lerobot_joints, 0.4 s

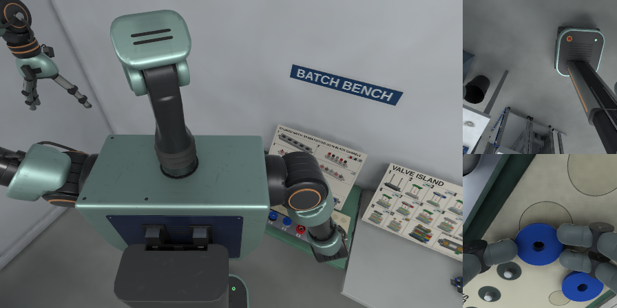R joints -9 26 82 27 -73 -16, 348 -414 814, 0 0 -100, 98 21 0, 31, tips 0 -26 130, 12 21 130, -12 23 131. L joints 18 131 117 -46 90 -70, 339 392 1446, 0 0 -100, 0 -100 0, 126, tips 0 75 145, 12 -74 147, -12 -74 147. Torso joints 902. Base. Camera -235 -92 1882, 66 0 -75, 0 -100 1
{"right_j1.pos": -9.2, "right_j2.pos": 26.4, "right_j3.pos": 81.7, "right_j4.pos": 27.2, "right_j5.pos": -73.4, "right_j6.pos": -15.9, "right_grip.pos": 24, "right_thumb_x.pos": 0.0, "right_thumb_y.pos": -26.1, "right_thumb_z.pos": 129.6, "right_index_x.pos": 11.5, "right_index_y.pos": 20.9, "right_index_z.pos": 130.4, "right_middle_x.pos": -11.5, "right_middle_y.pos": 22.7, "right_middle_z.pos": 130.6, "left_j1.pos": 18.0, "left_j2.pos": 131.3, "left_j3.pos": 116.8, "left_j4.pos": -45.5, "left_j5.pos": 89.6, "left_j6.pos": -70.2, "left_grip.pos": 100, "left_thumb_x.pos": 0.0, "left_thumb_y.pos": 75.2, "left_thumb_z.pos": 145.4, "left_index_x.pos": 11.5, "left_index_y.pos": -74.1, "left_index_z.pos": 146.5, "left_middle_x.pos": -11.5, "left_middle_y.pos": -74.1, "left_middle_z.pos": 146.5, "t1.pos": 902.5, "forward.pos": 0.0, "left.pos": 0.0, "turn_left.pos": 0.0}

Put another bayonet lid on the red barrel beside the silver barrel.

{"right_j1.pos": -10.8, "right_j2.pos": 28.3, "right_j3.pos": 86.4, "right_j4.pos": 28.7, "right_j5.pos": -75.9, "right_j6.pos": -14.6, "right_grip.pos": 13, "right_thumb_x.pos": 0.0, "right_thumb_y.pos": -14.4, "right_thumb_z.pos": 124.2, "right_index_x.pos": 11.5, "right_index_y.pos": 12.2, "right_index_z.pos": 126.2, "right_middle_x.pos": -11.5, "right_middle_y.pos": 11.7, "right_middle_z.pos": 126.6, "left_j1.pos": 18.1, "left_j2.pos": 131.2, "left_j3.pos": 116.9, "left_j4.pos": -45.6, "left_j5.pos": 89.7, "left_j6.pos": -70.1, "left_grip.pos": 100, "left_thumb_x.pos": 0.0, "left_thumb_y.pos": 75.2, "left_thumb_z.pos": 145.4, "left_index_x.pos": 11.5, "left_index_y.pos": -74.1, "left_index_z.pos": 146.5, "left_middle_x.pos": -11.5, "left_middle_y.pos": -74.1, "left_middle_z.pos": 146.5, "t1.pos": 902.6, "forward.pos": 0.0, "left.pos": 0.1, "turn_left.pos": 0.0}
